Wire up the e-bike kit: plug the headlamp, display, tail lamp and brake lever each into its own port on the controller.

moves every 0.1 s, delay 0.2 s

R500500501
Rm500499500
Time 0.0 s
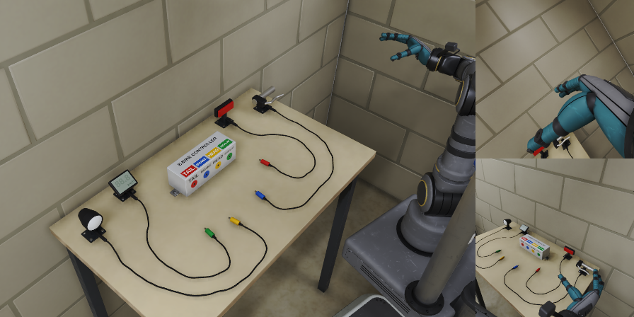C544 R609679546400505493493489599080t513490603i518589604m503590605e632654456

Ri498500500m500484499
Ri496500500m500463488
Ri496500500m501453468
Ri497500500m502465463
Rm501485473
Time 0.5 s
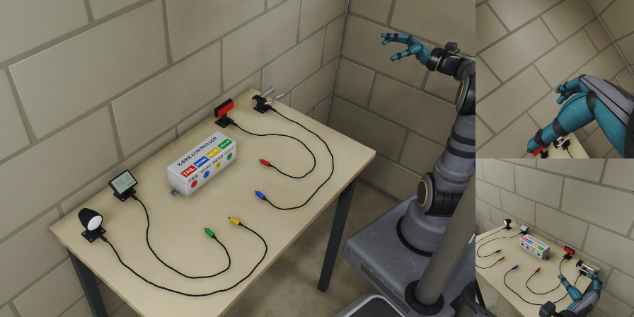C544 R609679547400505493493489599073t513490603i515589604m503561599e632655456

hold
Rm500499495
Rm500500496
R498500501499500500500
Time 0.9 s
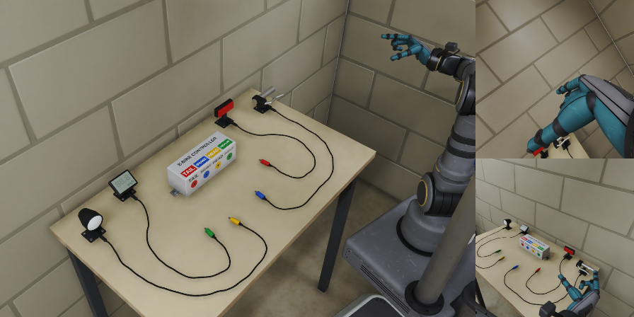C544 R609679547400505493493489599061t513490603i513589604m505537566e632655456

R493503501496499501500
R483507502492498502500
R470513503485496504500
R456520502478494506500
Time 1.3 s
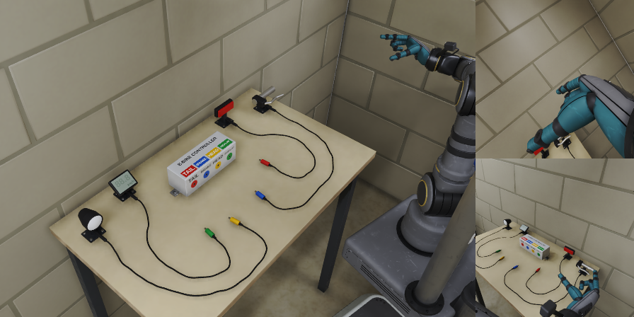C544 R608679547400504492492492599061t513489603i513589604m505537562e632654456

R442527499471493506500
R430534494465492506500
R419540487460492504500
R410548476455492502500
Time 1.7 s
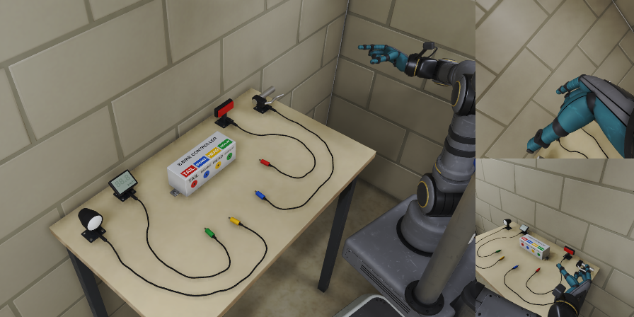C544 R592686546401495485485518597061t513489603i513589604m505537562e630655457

R404555463451493499500
R402561447448495494500e480501500
R405567432448498489500e477501496
R414570419453501483500
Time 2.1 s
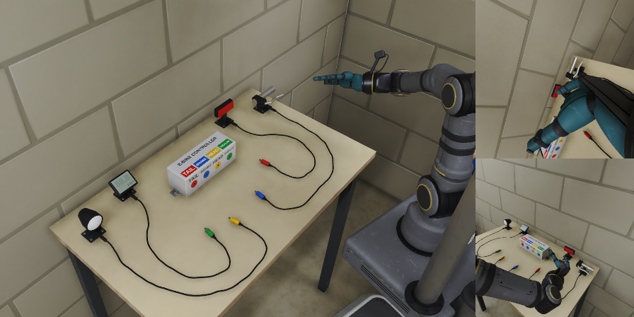C544 R560703537403483482475566571061t513489603i513589604m505537562e626655459

R429570416465506478500
R448561425482510474500
R469547445502512474500
R486530467517511475500
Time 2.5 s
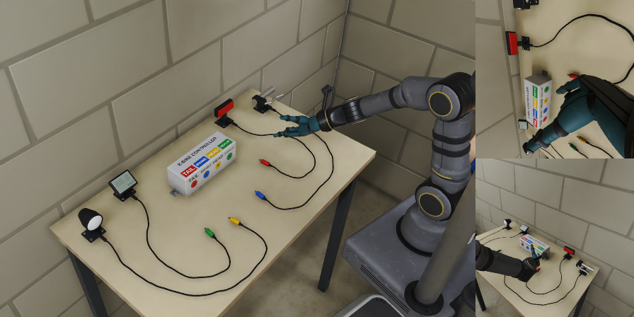C544 R531728509401496491494596527061t513489603i513589604m505537562e619656457

R500516483526509475500
R509506492530508475500
R516498496531507474500
R521493496530507474500
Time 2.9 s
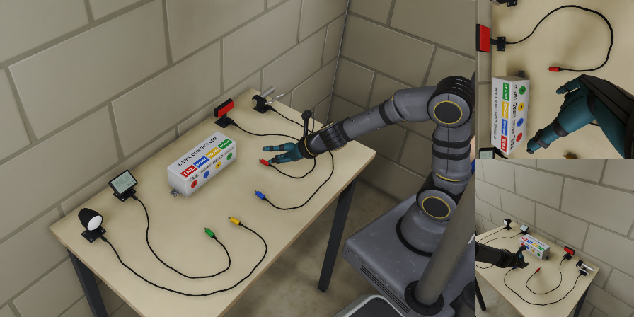C544 R526740497404526506526586544061t513489603i513589604m505537562e616655452

R525489495528506474500
R527486493526506475500
R528483492523506476500
R528482491520506477500
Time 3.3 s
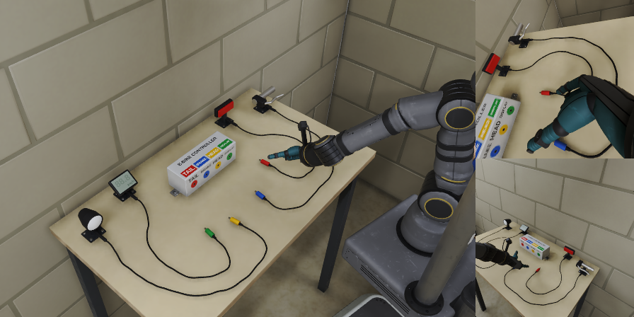C544 R534738496417548527552553566061t513489603i513589604m505537562e618654448

R528482491517506479500
R525484491514506481500
R522485492512505484500
R518487494509504487500
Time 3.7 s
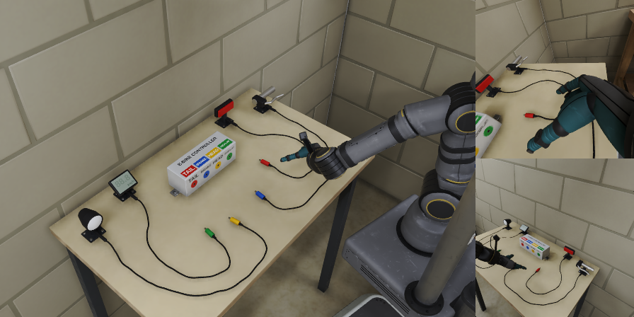C544 R544732493434560545567520571061t513489603i513589604m505537562e620654445

R514490496506503490500
R509494498504502494500
hold
R501499501501501499500
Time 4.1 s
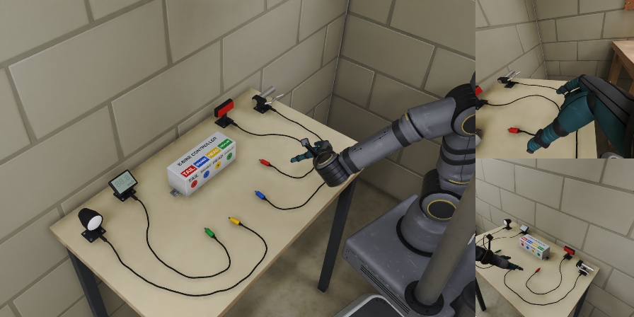C544 R551728490445564555572502570061t513489603i513589604m505537562e622654444

hold
hold
hold
hold
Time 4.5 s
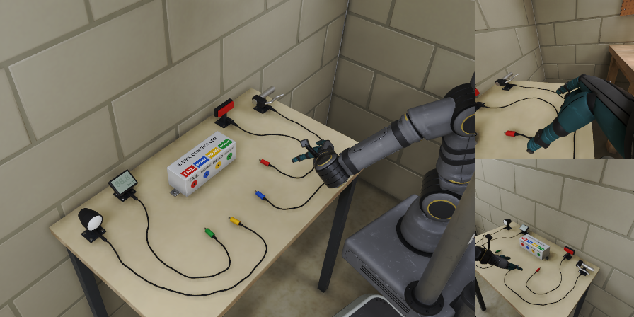C544 R552728490447564556573500569061t513489603i513589604m505537562e622654444

hold
hold
R501500502
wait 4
B500507500
B500521500
B500538500
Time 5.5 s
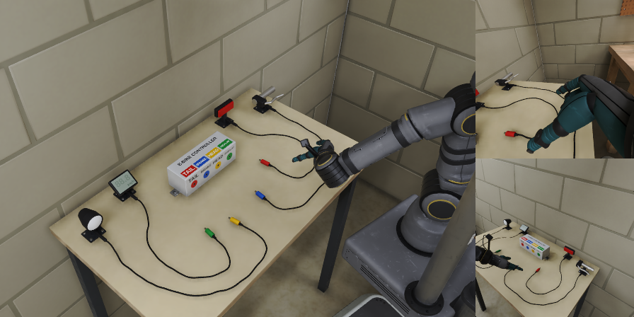C544 R552728490447564556573500569061t513489603i513589604m505537562e622654444

B500550500
B500555499
B500553499
B500543500
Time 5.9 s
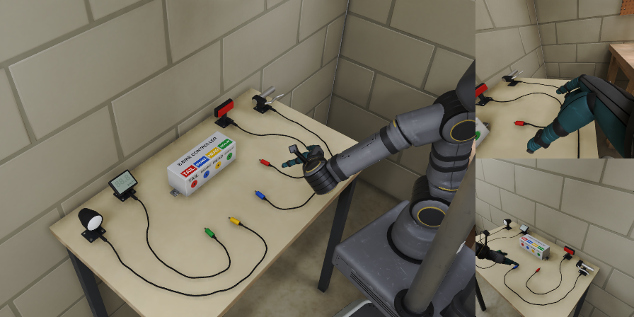C544 R542728483447564556573500569061t513489603i513589604m505537562e612654436

B500528500
hold
hold
hold
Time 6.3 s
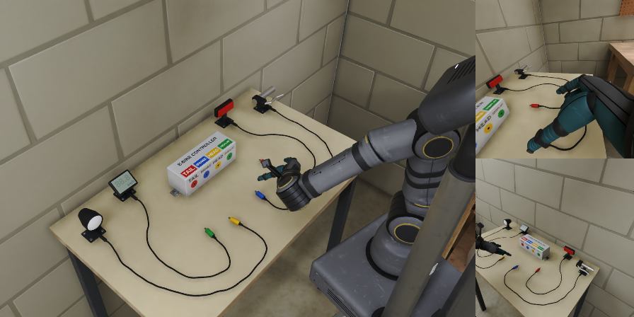C544 R527728472447564556573499569061t513489603i513589604m505537562e598654426

hold
hold
hold
hold
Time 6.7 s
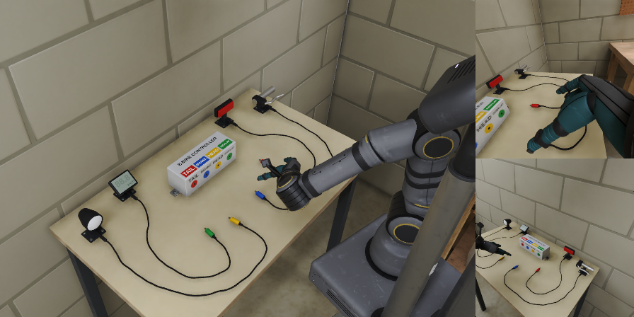C544 R527728473447564556573500569061t513489603i513589604m505537562e597654426

R501505501t500504501i500496501
R502511502t500510501i500491501
R503522502t500512501i500488501
R503531503t500513500i500487500
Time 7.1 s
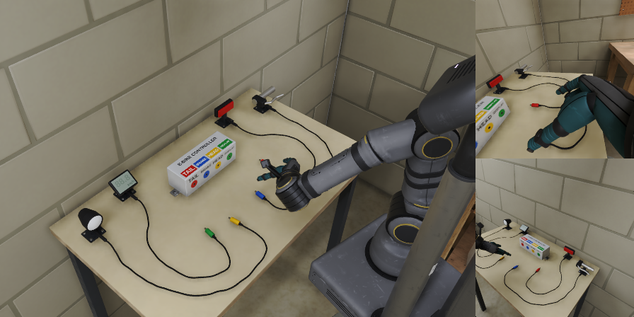C544 R527729473447564556573500569057t513492604i513586605m505537562e597654426

R504542503i500497500
R505548504t500510500i500489500m500500499
R506548504t500503500i500497500m501500500
R506542503t500509500i500491500
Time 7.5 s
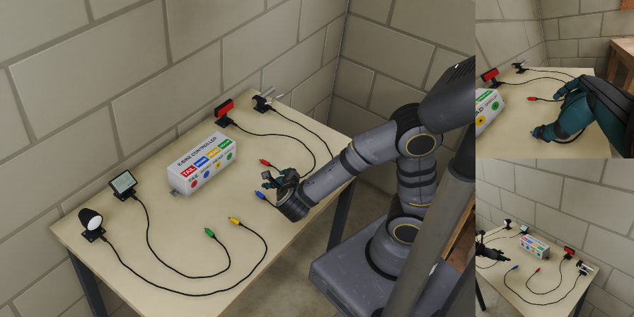C544 R528740473447563556573500569037t513506604i513574605m505537562e590655429

R504531502t500499500i500501500m500500501
R503521501t500499500
R501511501
R501504501
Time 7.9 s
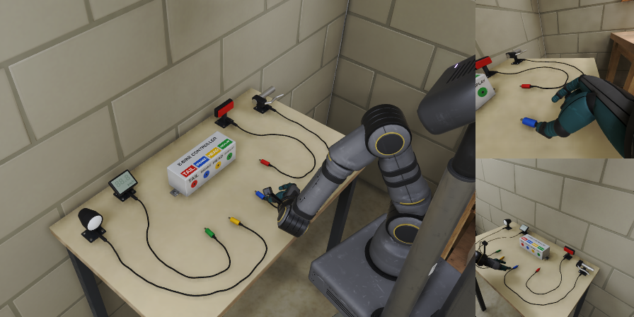C544 R530754474447563557573499568028t513511605i513568605m505537562e578660433

hold
hold
hold
R497503504t500503500i500497500
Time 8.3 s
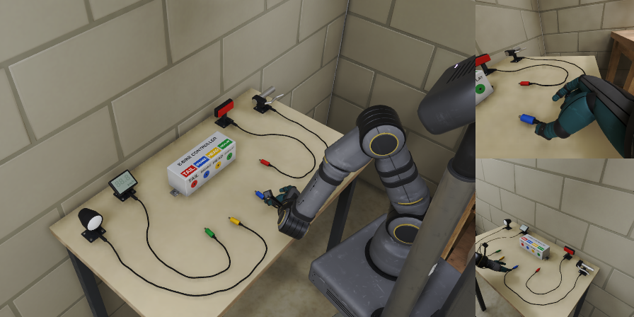C544 R530756474447564556573500569031t513509605i513570605m505537563e575661434

R493506508t500505500i500495500
R488512515499499500500t500505500
R485515518t500504500i500495500
R485517518t500504500i500495500
R488516514t500504500i500495500
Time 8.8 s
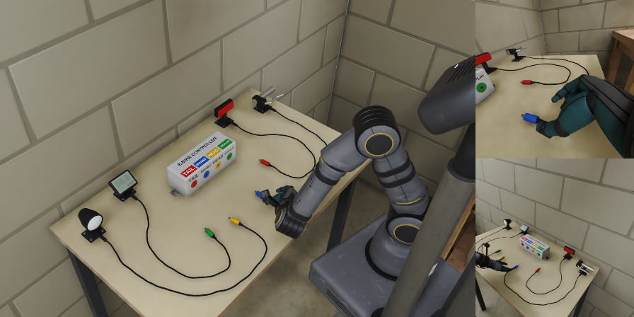C544 R528758476447564556573500569025t513513605i513566605m505537563e573662435

R492514510t500504500i500495500
R494512507t500504500i500495500
R497508505t500504500i500495500
Rt500505500i500495500
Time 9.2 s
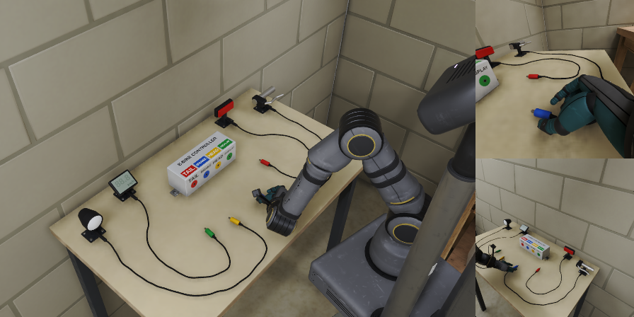C544 R523764482447564556572500569018t513518605i513560605m505537563e567667439

Rt499505500i500495500
Rt499505500i500494500
Rt499505500i500494500
Rt499505500i500493500
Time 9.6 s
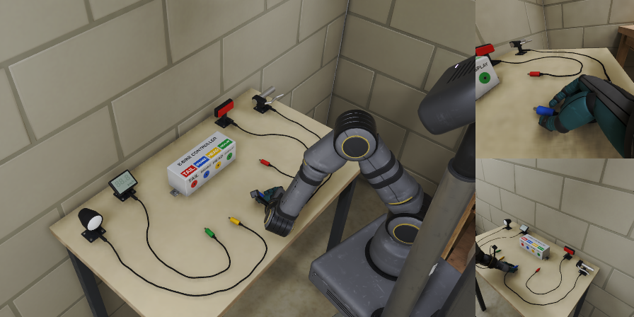C544 R523766483447564556572500569011t514522605i513555606m505537563e565668440

Rt499506500i500493500
Rt499504500i501492499
Rt500505498i501493497m500500499
Rt500509497i502489496m500500497
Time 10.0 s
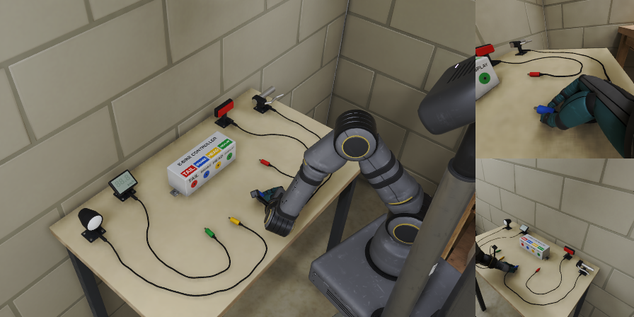C544 R523765483447564556572500569004t514527605i513550607m505537563e565668440

Rt500511496i502488495
Ri501489496m500500497
R499499501t499512496i501487495m500500497
R498494501t500517493i502482492
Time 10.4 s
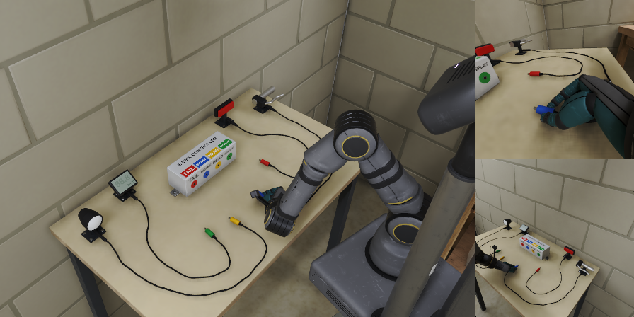C544 R523766483447564556572500569003t514527605i514549606m505537560e565668440

R495487501500499500500t501518493m500500497
R487477502500497500500t501515495i500484493
R477472503500496501500t505509498i494490496m500500498
R462476504500496501500t508506499i494492497m500500498
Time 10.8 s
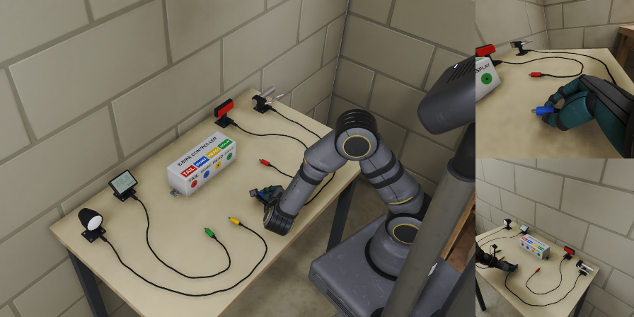C544 R522764483447564555572500569000t511529604i522547606m505537557e566668439

R450485506500495500500t508508498i499492497m500500498
R446494508500495500500t505511497m500500498
R450500510500495500500t502513496i502489496m500501498
R459505513t501514495i502487495
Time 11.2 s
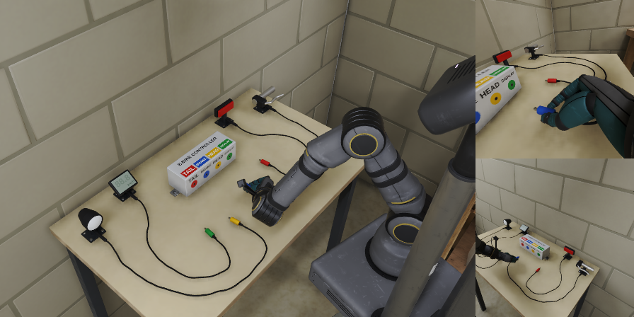C544 R510756484444564553569500573003t514527605i513548606m505537554e567666439

R467508515t501515495i503485495
R476508515t501517494i503483493
R483506513t500518493i503481492
R491504508t500515495i502484494
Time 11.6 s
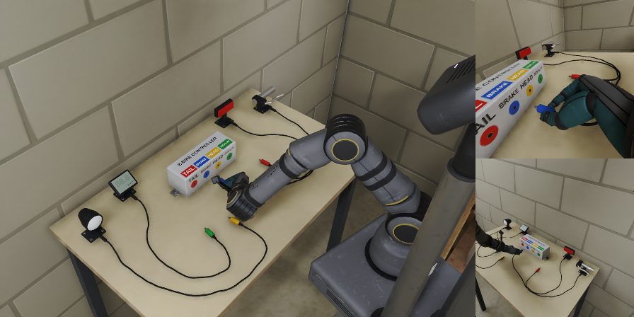C544 R494757487442564550566500575003t516528604i513549606m505538553e560673442

Rt499510497i501489496
Rt500508498i500491497
R501499501
hold
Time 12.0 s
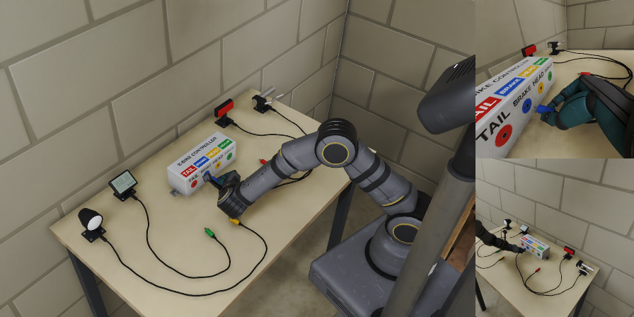C544 R489759491442564550565500576003t515528604i513549606m505538552e557677443

hold
hold
R499499503499499499500
R497499505498499498500
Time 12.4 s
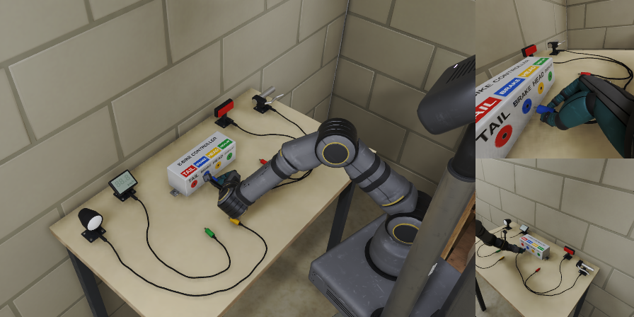C544 R489759491442564550565500576004t515527605i514549606m505538552e557677443

R495499507498499498500
R495499506
R496499505
R497499504
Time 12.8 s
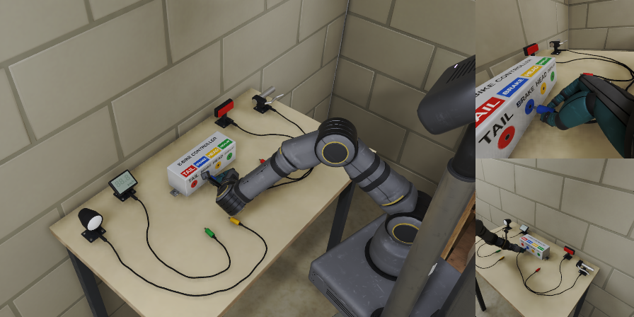C544 R488759492442566548565500576004t515527605i514549606m505538552e557677444

R497500504
R497500504
R497500503
Rt501510497i501490496
